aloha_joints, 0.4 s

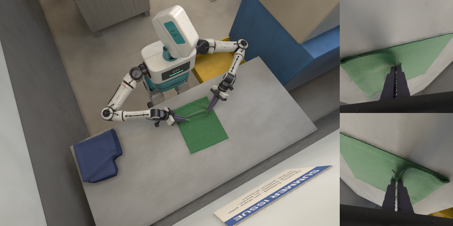R joints 63 62 -71 131 82 -50 149, 394 -69 854, 23 67 -71, -96 1 -30, 6. L joints 40 72 -46 131 86 -52 142, 410 140 853, 32 -63 -71, 94 14 30, 3. Torso joints 259. Base. Camera 736 -307 2154, -31 13 -94, 44 90 -2
[0.704, 1.250, -0.798, 2.291, 1.501, -0.906, 2.478, 0.02, 1.108, 1.088, -1.231, 2.291, 1.438, -0.872, 2.601, 0.04, 0.259, 0.000, 0.000, 0.000]

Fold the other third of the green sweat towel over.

[0.719, 1.227, -0.800, 2.280, 1.454, -0.924, 2.558, 0.00, 1.107, 1.089, -1.225, 2.274, 1.414, -0.870, 2.642, 0.06, 0.259, 0.000, 0.000, 0.000]
